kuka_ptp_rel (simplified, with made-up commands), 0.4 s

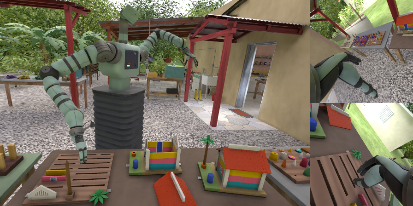R joints -45 52 2 101 18 -31 72, 150 -559 803, 1 0 -100, 79 -61 1, 18, tips 13 24 105, 18 55 105, 3 55 105. L joints -12 135 11 114 117 -42 49, 433 353 1231, 0 0 -100, -100 0 0, 81, tips 13 10 103, 18 -89 104, 3 -90 105. Torso joints 367. Base. Camera 679 -1042 1280, -35 90 -27, 92 38 6

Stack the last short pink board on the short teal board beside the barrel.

R: PTP_REL {A1 -2.07, A2 -2.66, A3 3.93, A4 -10.60, A5 1.76, A6 4.72, A7 1.79}
R: GRIP(18.1)
